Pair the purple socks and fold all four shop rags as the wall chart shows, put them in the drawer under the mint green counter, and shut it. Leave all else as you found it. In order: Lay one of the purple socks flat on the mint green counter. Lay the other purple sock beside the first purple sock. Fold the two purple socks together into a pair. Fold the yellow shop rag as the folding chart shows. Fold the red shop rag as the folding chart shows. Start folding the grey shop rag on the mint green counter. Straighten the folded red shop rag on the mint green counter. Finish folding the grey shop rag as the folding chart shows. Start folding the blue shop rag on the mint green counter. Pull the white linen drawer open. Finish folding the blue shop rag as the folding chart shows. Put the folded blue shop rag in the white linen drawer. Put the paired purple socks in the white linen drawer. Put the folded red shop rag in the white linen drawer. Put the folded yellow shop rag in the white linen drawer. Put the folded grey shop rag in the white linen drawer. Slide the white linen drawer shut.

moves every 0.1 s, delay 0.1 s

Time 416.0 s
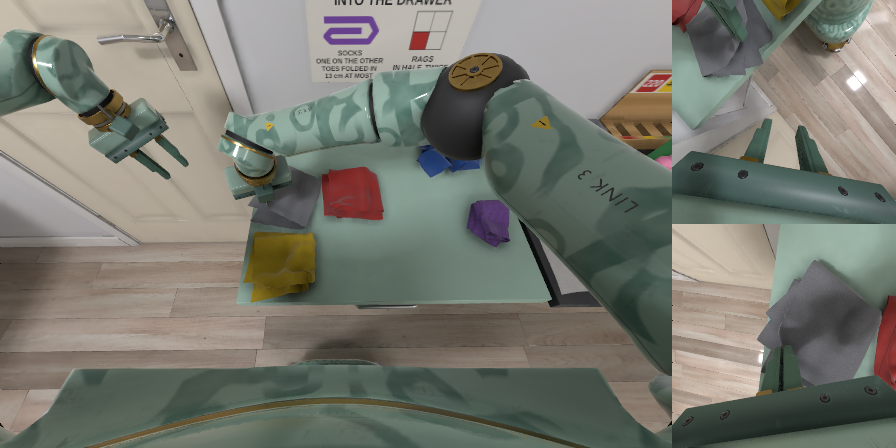C560 R458618335483596521593509536002e531540304 L412605340524597500421520441034e373538274 E500560

R509483499496510506500 L504500497
R511482500495511506500 L505501496
R514482500494512507500 L507501495500500501500
R515483500494513507500 L508501494
R516484500494514507500 L510501493500500501500
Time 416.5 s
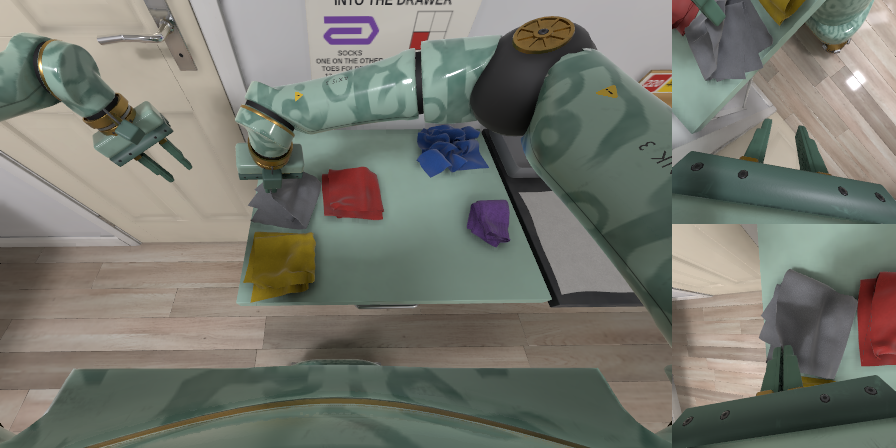C560 R463609335475595517596522517002e542535308 L415606339523597500421519441034e373539273 E500560

R516485500493515507500 L510502493
R517487499493515506500 L510502493500500501500
R516488499493515506500 L511502493
R516491500493514506500 L511502493500500501500
R515494500493514505500 L511503493500500501500
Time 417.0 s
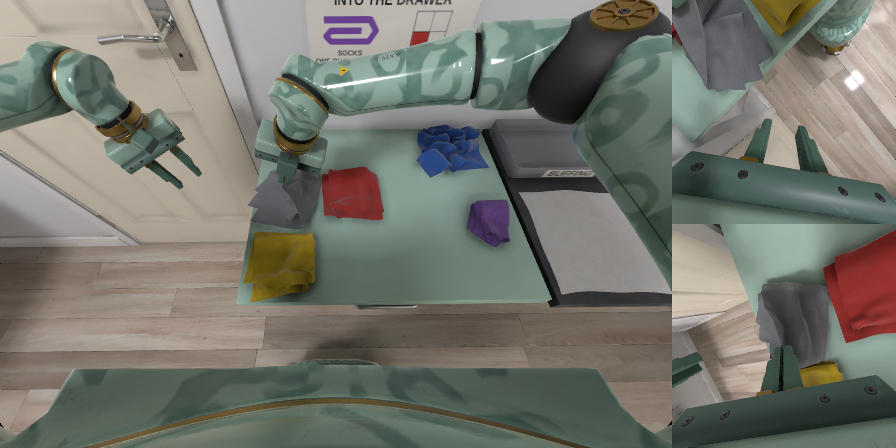C560 R472602335468594513594533488002e555533309 L420607336522598500421518441034e373539273 E500560

R515496500493514505500 L512504493500500502500
R514497499493514505500 L514504493499500502500
R515498498493514505500 L516505493499500502500
R516498498492515505500 L519507493500500503500
R517498498491516505500 L521509492500500504500
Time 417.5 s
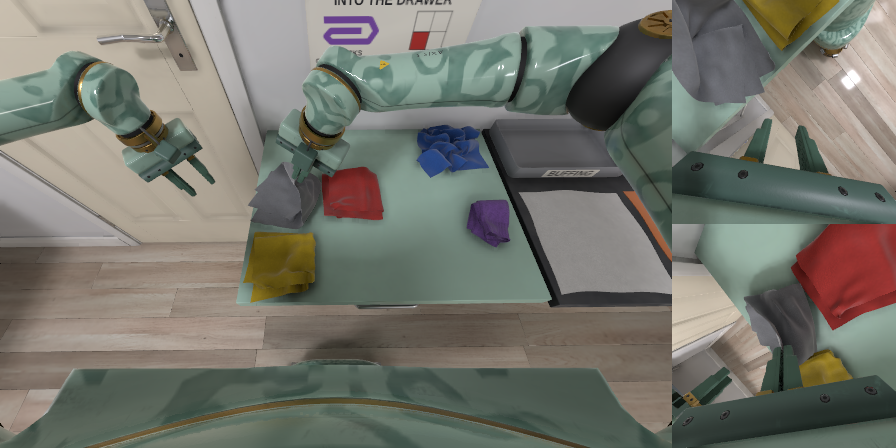C560 R480600335463592510584538461002e566535309 L427610332519598500421515441034e374540275 E500560

R517498498491516505500 L521510492500500504500
R517498498492516504500 L521510492500500503500
R516499498492515504500 L521510492500500503500
R515499498492514504500 L521509493500500504500
R514499498493513504500 L520508494500500504500
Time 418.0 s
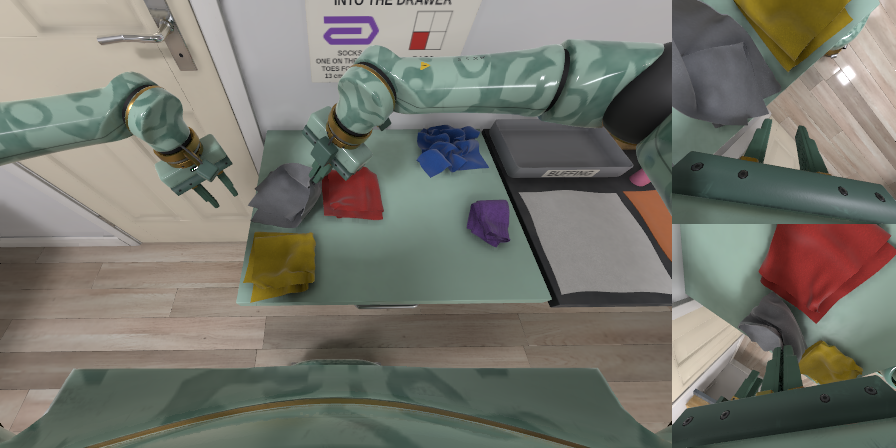C560 R488599334458590507566536434002e577538307 L439615329512599500420510441034e379542281 E500560

R512499498494511503500 L517507494500500503500
R509499498494509502500 L513506495500500502500
R506499499496507501500 L509505496
R504499499498504501500 L507503498500500501500
R502499499499502501500
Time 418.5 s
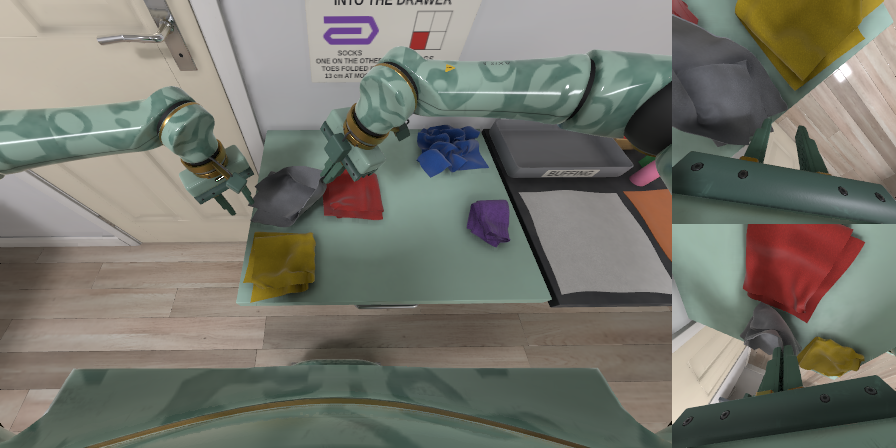C560 R493599333455589506552532421002e584540305 L446618327508600500419506441034e384544286 E500560

R501499499
hold
hold
R505499500499502499500 L504502499500501501500
R510499502498503499500 L508504499500503502500
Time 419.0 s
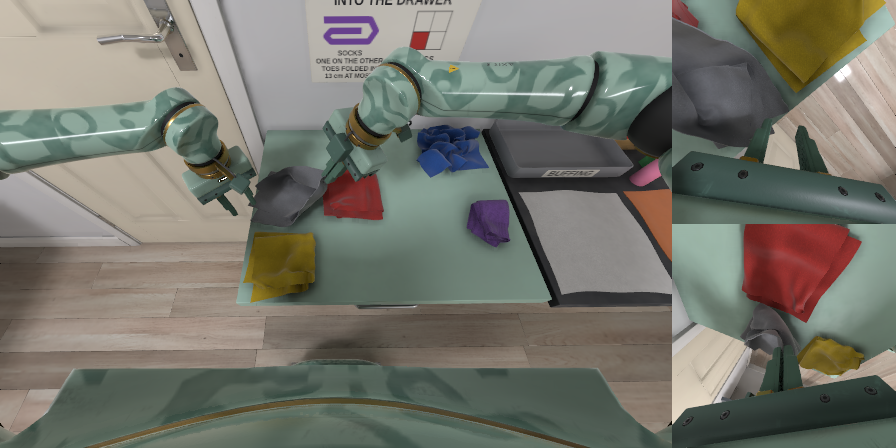C560 R494599333455589506551531420002e585540305 L446619327507600500419506441034e385544287 E500560

R516498503497505500500 L512507500500505504500
R519498504497507500500 L514509501501505504500
R517498503497506499500 L514508500501504504500
R513498502498504499500 L511505500500503503500
R507498501 L506502500
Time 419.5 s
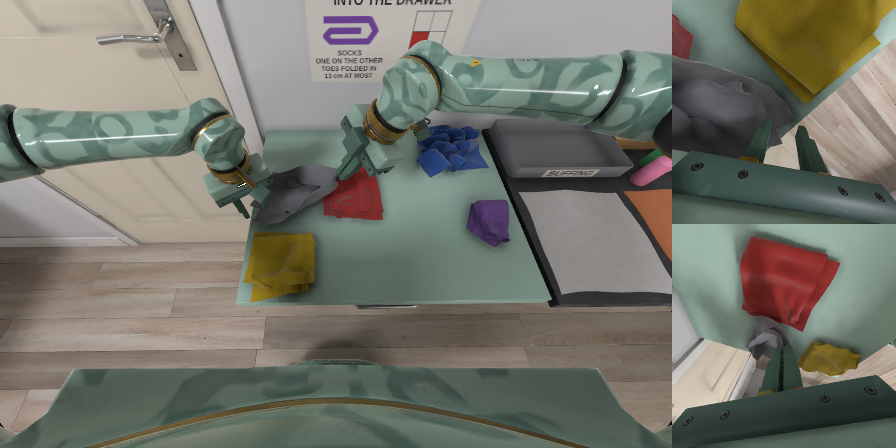C560 R501598335456590506544527414002e590539303 L453622327501600500415501447034e391545292 E500560

R503499500 L502501500500501500500
R500499499500501500500
hold
hold
hold
hold
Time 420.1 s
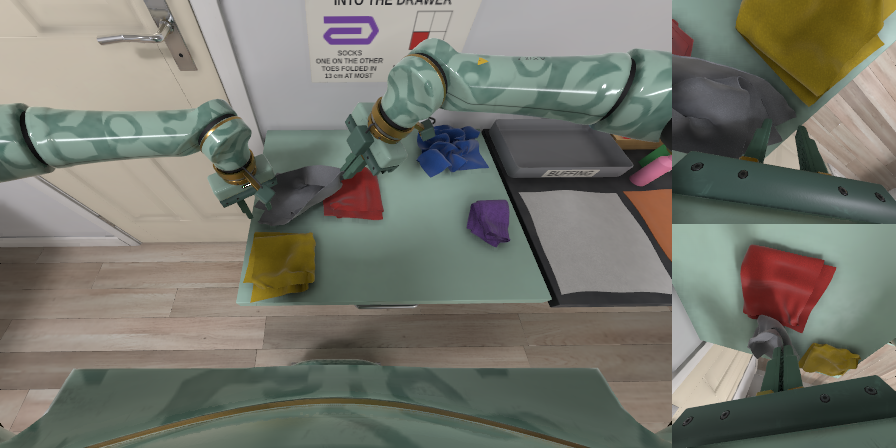C560 R503598335456590506542526413002e591539302 L454623327500600500414500448034e393546293 E500560

L501501496500503500500
L503503493500506500497
L504505491500507500500
L503506492500507500500
L502508495
L501510498
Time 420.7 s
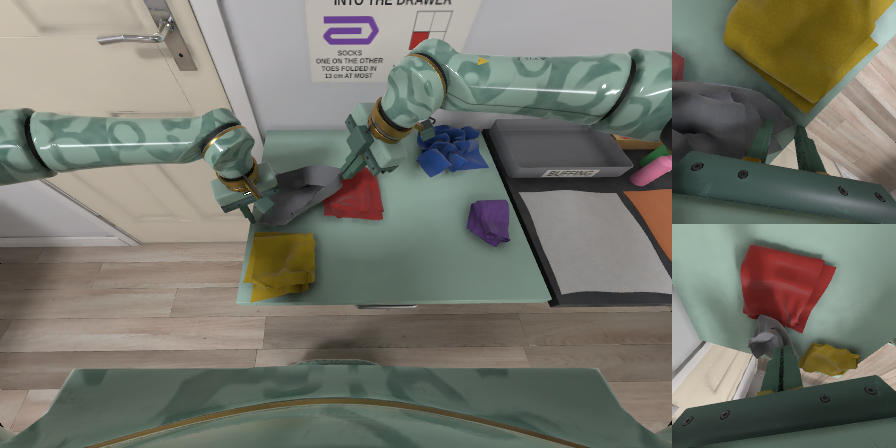C560 R503598335456590506542526413002e591539302 L455625324500600500410500457031e393546293 E500560

L500510500
L499508500
L500504499
hold
R500500500
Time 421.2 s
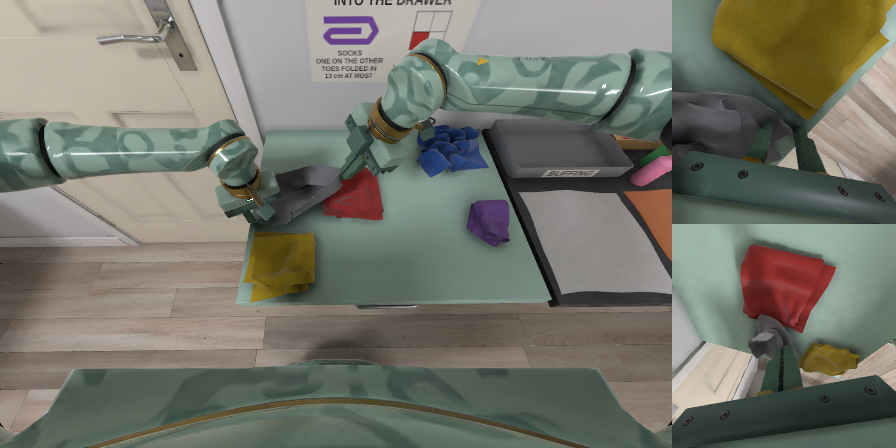C560 R503598335456590506542526413002e591539303 L455629324500600500409500458031e394549294 E500560

hold
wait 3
L499502499500500500496
hold
L499502499500500501497
L499502499499500501490
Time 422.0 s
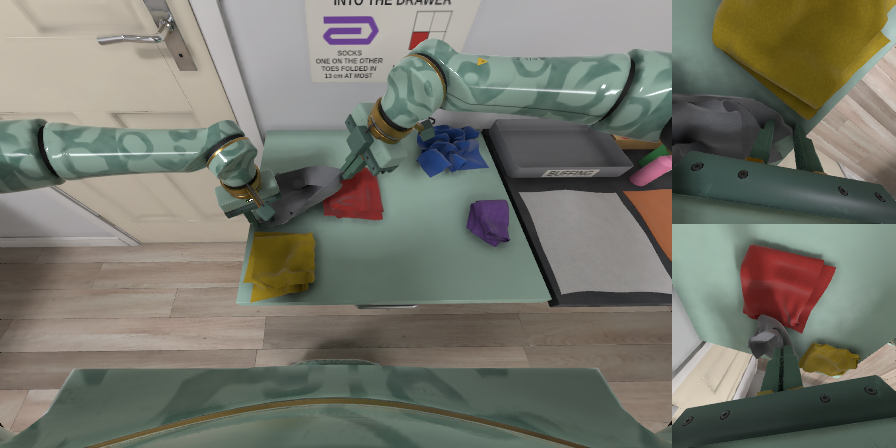C560 R503598335456590506542526413002e591539303 L455629324501600500409501458024e394549293 E500560

L499502499499500501495
L499502499500500500504
hold
hold
L500502499499500501492
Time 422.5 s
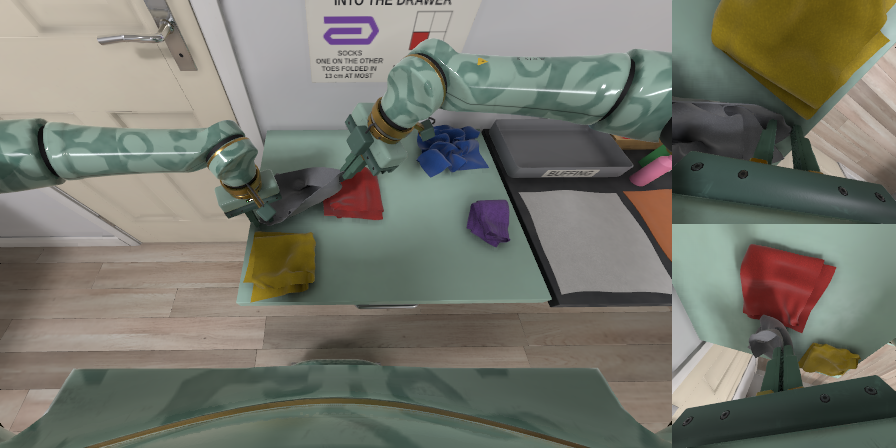C560 R503598335456590506542526413002e591539303 L455629324501600500409501458021e394549293 E500560

hold
hold
L499502499500500500500
L499502499500500500496
hold
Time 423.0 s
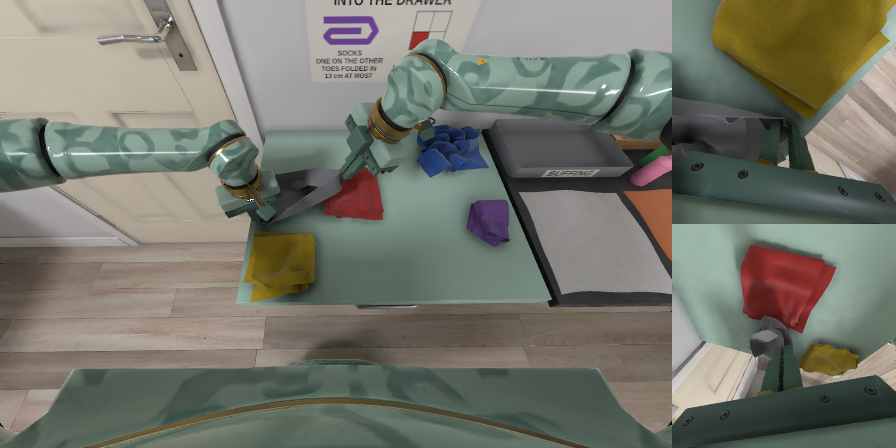C560 R503598335456590506542526413002e591539303 L455629324500600500409500458009e394549294 E500560

L499502499500500500497
hold
L499502499499500500504
L499502499499500501495
hold
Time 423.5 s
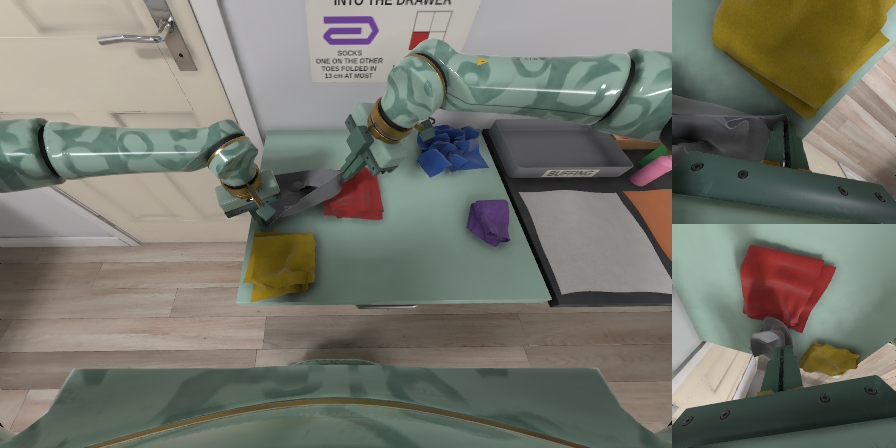C560 R503598335456590506542526413002e591539303 L455629324501600500409500458004e394549293 E500560

hold
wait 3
L499497500500497499500
R499499499499501500500 L498492501500494498500
R498498499499502500500 L496485502500491496500
R497498499499503500500 L495480503500489496500
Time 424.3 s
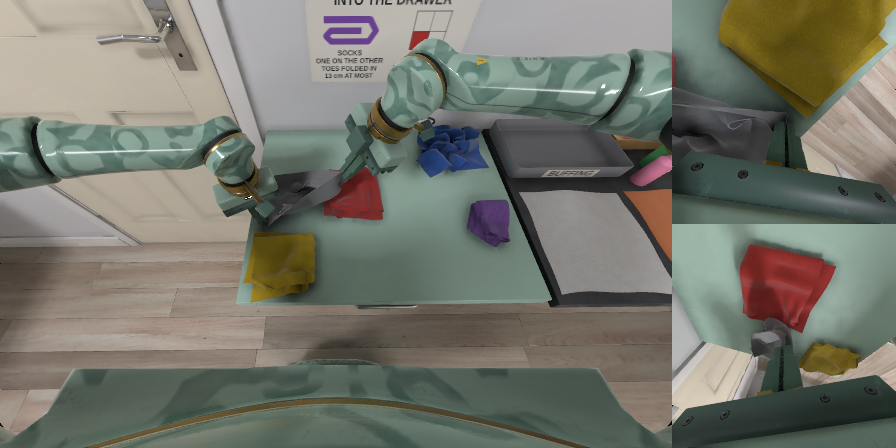C560 R502598335456590506542526413002e591539302 L455627324502600500412502453002e393548293 E500560

R496498498498504500500 L495479504499487495500
R496498498497505500500 L495481503499486495500
R496497498497506500500 L493482504498485495500
R495496498496506500500 L491482504498484495500
R494496497495507499500 L490482504498483494500
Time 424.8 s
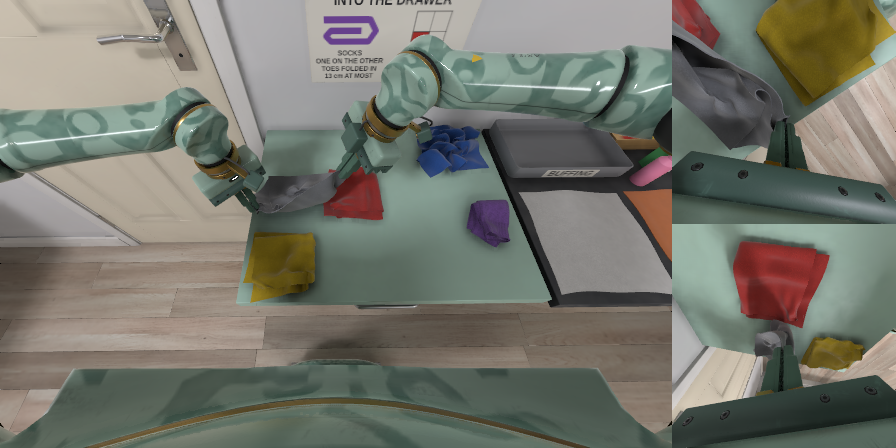C560 R500597334457590505534522409002e590539303 L451617326511599500426508433002e387545289 E500560

R493496497495508498500 L490481504498483494500
R493496497495509498500 L489480504497482494500
R493495497495509499500 L489479504496482495500
R494494498495508499500 L489478504496482495500
R494493498495508498500 L489476504496482495500
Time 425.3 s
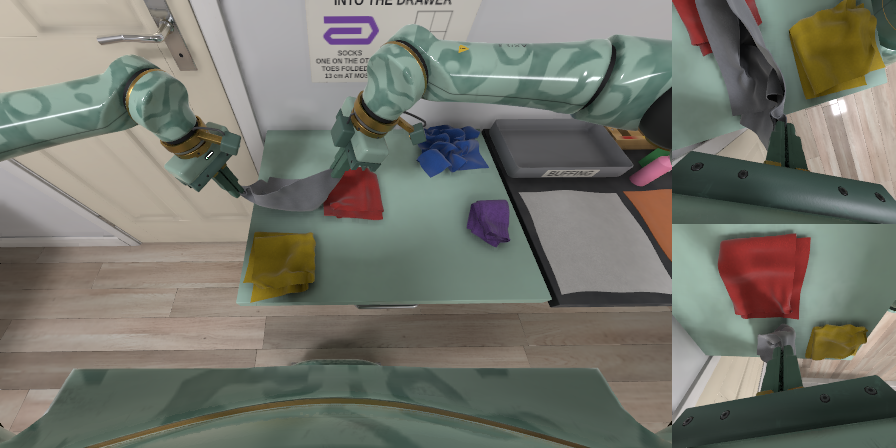C560 R497595333460592503521512403002e586537305 L446607329521598500452510413002e380543282 E500560

R493493498495507498500 L489475504496483495500
R493491498496507498500 L489473503496485495500
R493485499497506498500 L489468503496485495500
R492476500497506498500 L488462503495485495500
R492464500497506498500 L488457503495485496500
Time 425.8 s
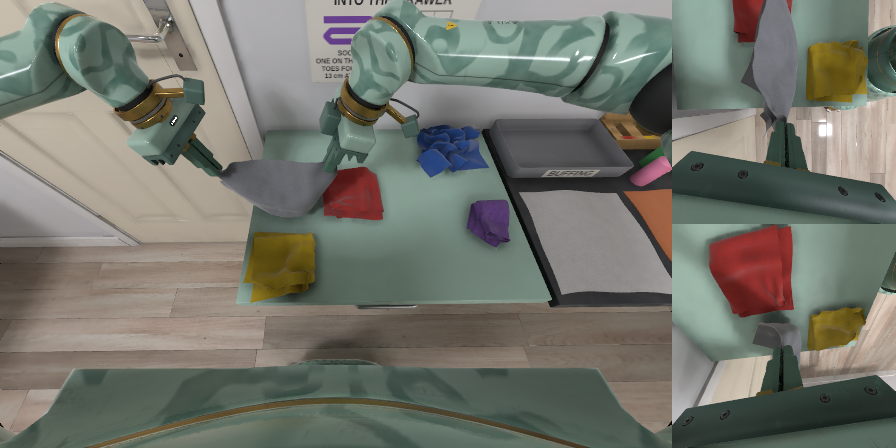C560 R493589333463593500509504401002e581534306 L440592331529596501481507402002e376539277 E500560

R492456500497505498500 L489454503495486497500
R494454500498504498500 L491454502496489497500
R496454499498503499500 L494455501497493498500
R498454499 L497455500498496499500
R501456499 L500456498
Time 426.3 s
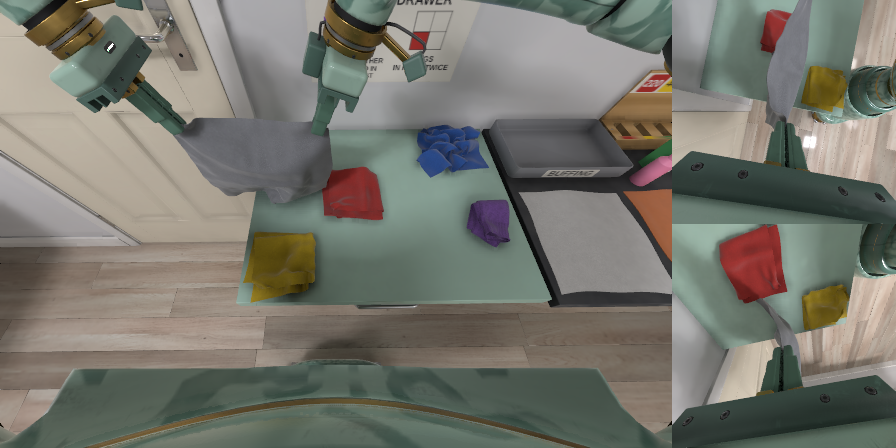C560 R490567332466594499502500400002e576521307 L435569332534594501501501400002e374532275 E500560

R502457498 L502457496
R503459496 L503459495
R504466494 L504467494
R507476493 L506477493
R513487491 L511488491
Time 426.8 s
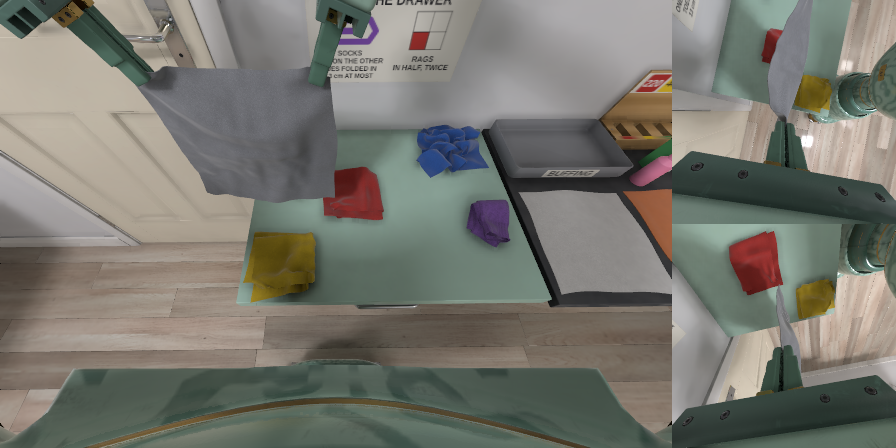C560 R492547331466594499502500400002e575510304 L437549331534594501502500400002e376523276 E500560

R520495488 L519495487
R531498483 L531499482
R541498479 L540499478
R548499477 L548499476
R551499476 L551499476
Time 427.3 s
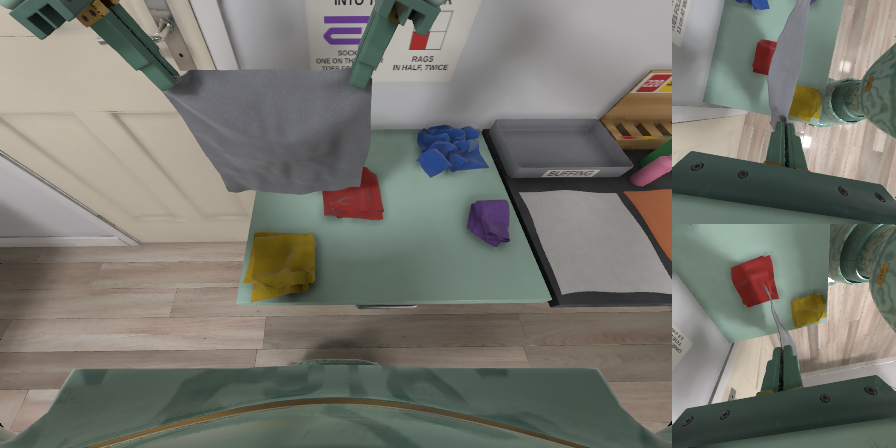C560 R507544323466594500502500400002e588509299 L451547323534594501502500400002e379521279 E500560

R550499478 L549500478499500500500
R548500481 L547500480
R545502484498500499500 L545501484499501500500
R545503486497500499500 L544504486498501499500
R546506488496499500500 L544507488497500499500
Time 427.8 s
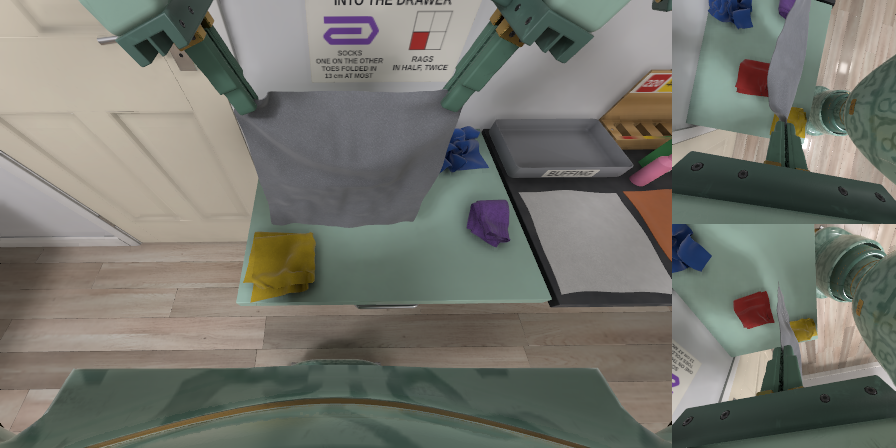C560 R531545313466594499502499400002e611512285 L476547313534594500501499400002e391520291 E500560

R545509489495499500500 L544508489496500499500
R543511489494499499500 L542510490495501500500
R538510491495499499500 L537510491495501500500
R529508493496499499500 L527508493496501499500
R519506495497500499500 L518505495497500499500
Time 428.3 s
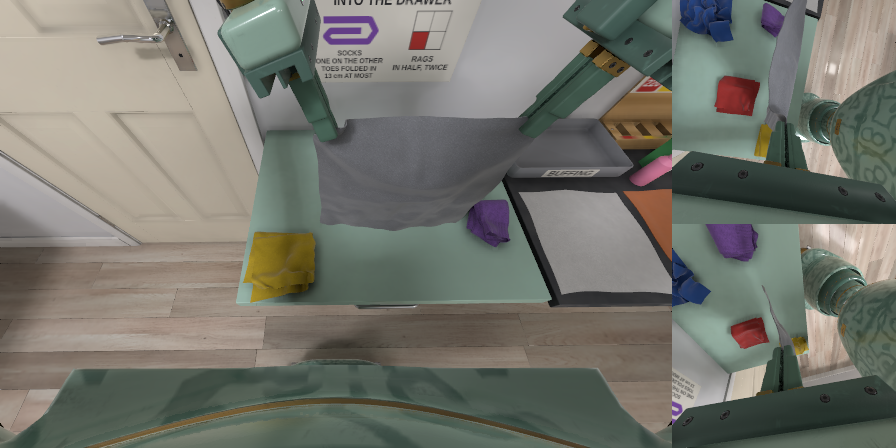C560 R553549308465593491503492400002e624519271 L497552308534594492500492400002e409521301 E500560

R509503498 L508502497
hold
L500499500
hold
hold
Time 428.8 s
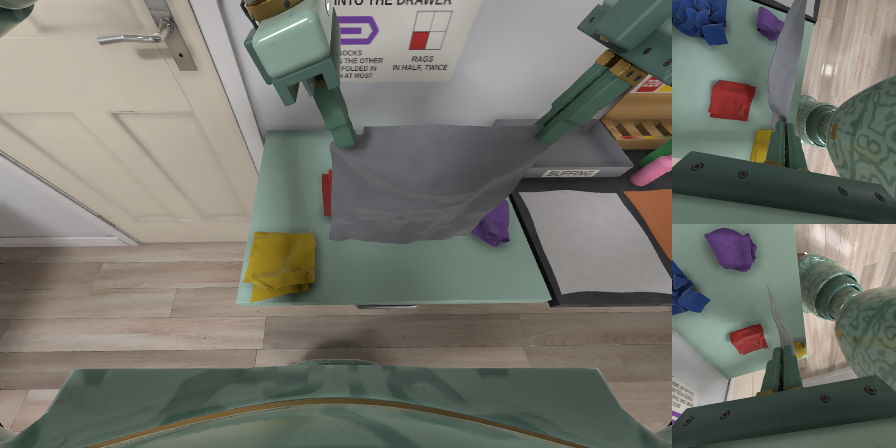C560 R556551307466593489503490401002e626520268 L501553307535593490500490401002e413522303 E500560

hold
hold
hold
hold
hold
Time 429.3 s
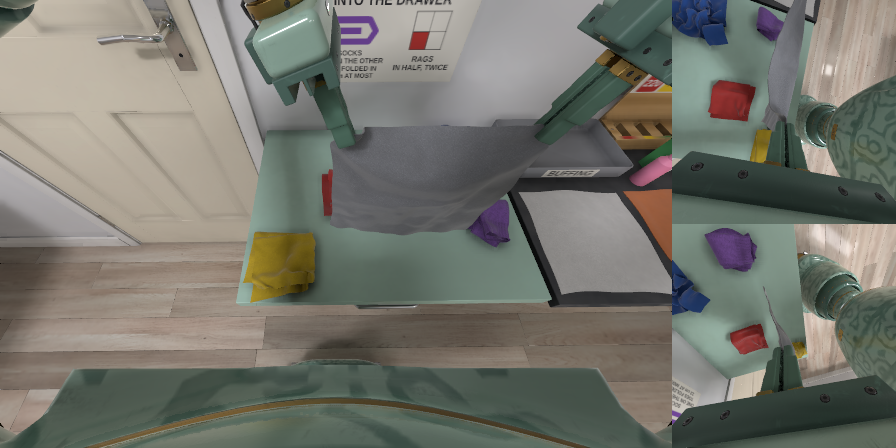C560 R556551307466593489503490401002e626520268 L501553307535593490500490401002e413522303 E500560

hold
hold
hold
hold
hold
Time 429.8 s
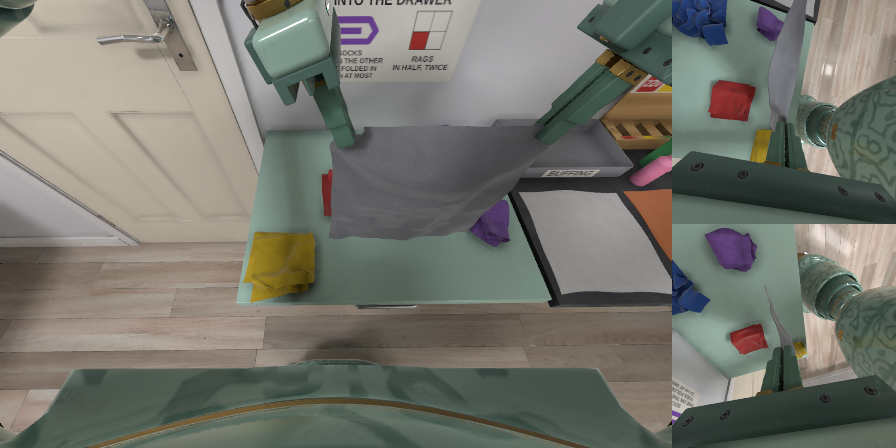C560 R556551307466593489503490401002e626520268 L501553307535593490500490401002e413522303 E500560

hold
hold
hold
hold
R501500486495499500500 L499501486496501500500
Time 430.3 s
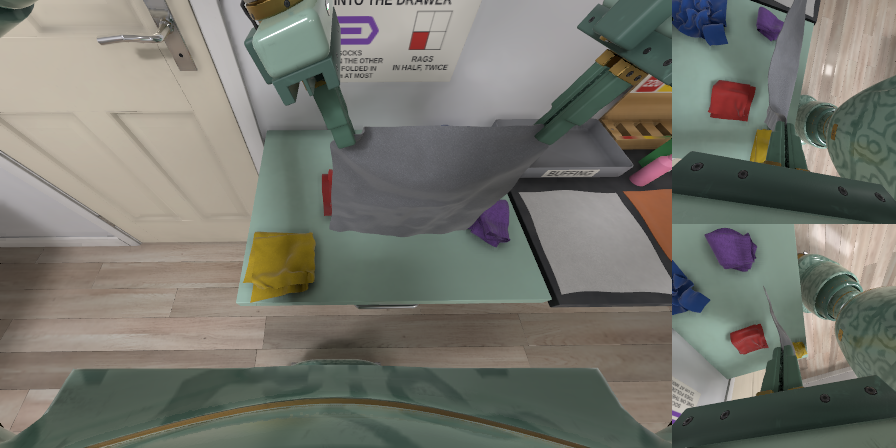C560 R556551307466593489503490401002e626520268 L501553307535593490500490401002e413522303 E500560

R502502471491498500500 L499502472491502500500
R503503458487498500500 L498504459488502500500
R503504453485498500500 L498505453485502500500
R502506454485498500500 L498506455485503500500
R501507459486497500500 L499507460485503500500
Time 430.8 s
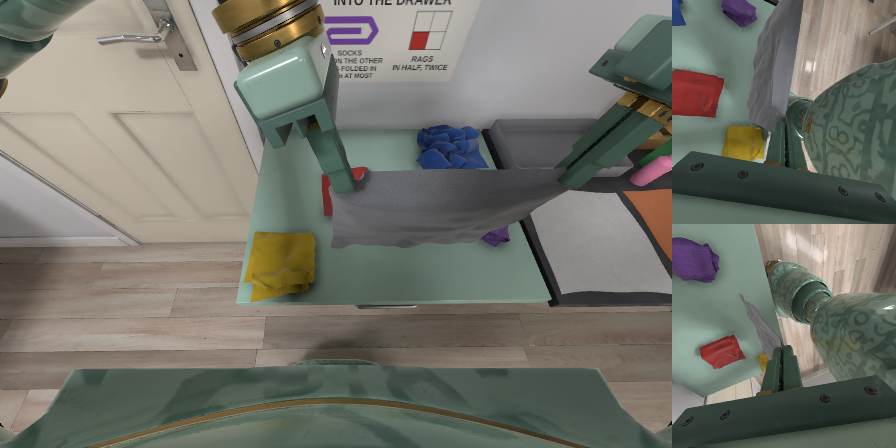C560 R558552290467590471506472404002e629522264 L500555290535590473497472404002e413527304 E500560

R501509462486497500500 L499510463486503500500
R501511465487498501500 L499511466487502500500
R501513471489498501500 L499513472490502500500
R501515479493498500500 L500515480493501500500
R501521487496499500500 L500522487496501500500
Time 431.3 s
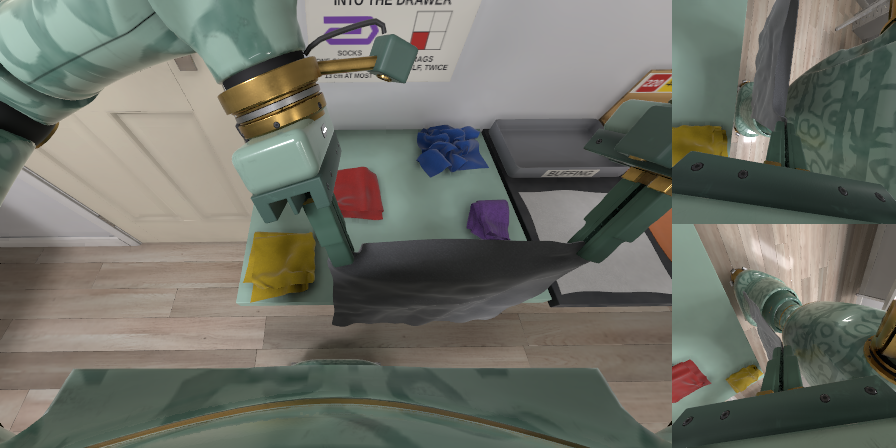C560 R558558273468581452510452413002e632527258 L500560273533582453493453412002e414539305 E500560

R500527493 L500527494
R500534495 L500534496
R500537497 L500536498
R500535497 L499534498
R501530499501500499500e501503499 L499529500
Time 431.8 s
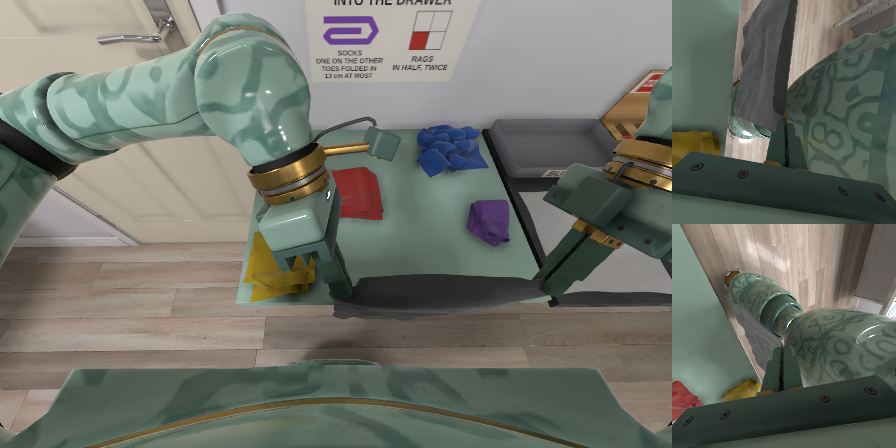C560 R558574270468580450511450414002e633532255 L500577270533581451492451413002e413549303 E500560

R501522505503500499500 L500522506503499500500
R500515513506501500500 L500516513505498500500
R500511522509502500500 L500511523509498500500
R500509530511502500500 L500509529511498500500
R500508534512502499500 L500507533512498500500
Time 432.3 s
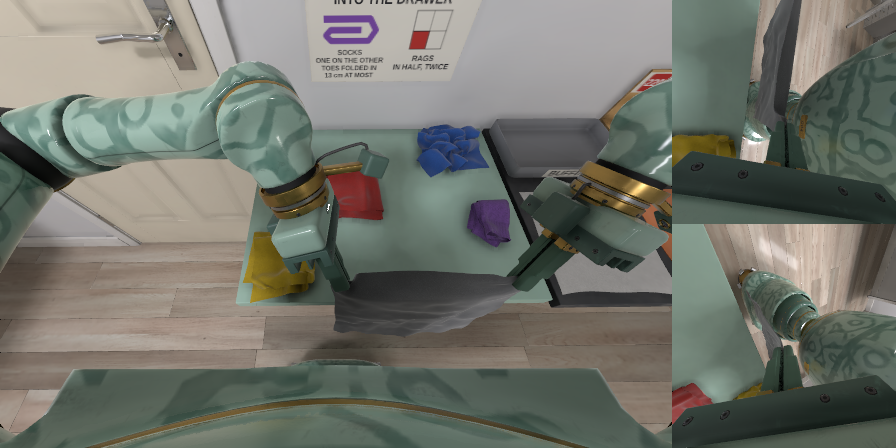C560 R558584277467585458509458409002e633533256 L500586277534585459494459409002e410552301 E500560

R499508534513502499500 L500507534513498501500
R499508531512502500500 L499508532512498501500
R500507529511502500500 L500508530512498500500
R500507529511502500500 L500507529511498500500
R500507529511502500500 L500506529511498500500
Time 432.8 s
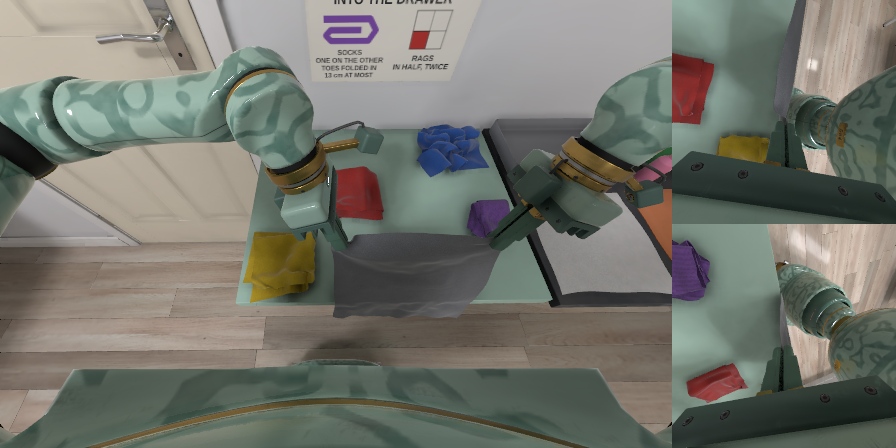C560 R558588293467591477506477403002e632533260 L500590293534591479497478402002e409547302 E500560

R500507528510502500500 L500506528510498500500
R500506528509502500500 L500505528509498500500
R499505530508501500500 L500505529507498500500
R499504531507501500500 L500504531506498500500
R500504532506501500500 L500503533506499500500
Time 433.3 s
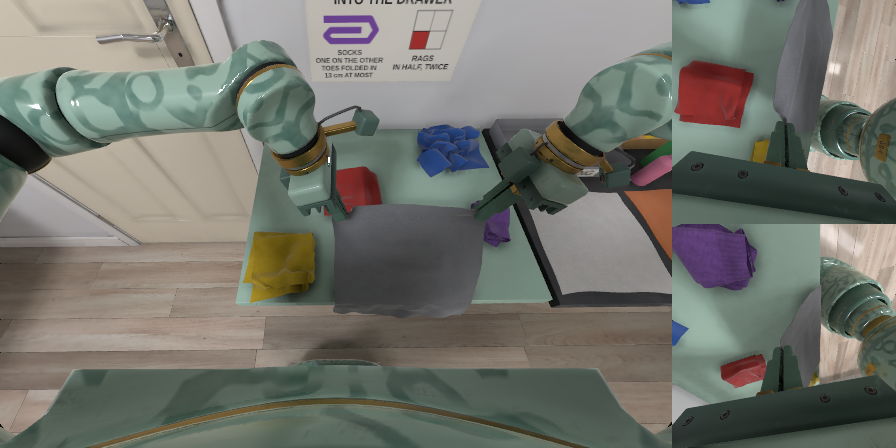C560 R558591309466594492503493400002e630534264 L500594308534594493501493400002e409545302 E500560

R500503530505501500500e493498513 L500502531505499500500
R500502524504501500500e493497512 L500502525504499500500
R500501517503501500500 L499502516
R500501508 L500501508502500500500
R500500503501500500500 L500499503
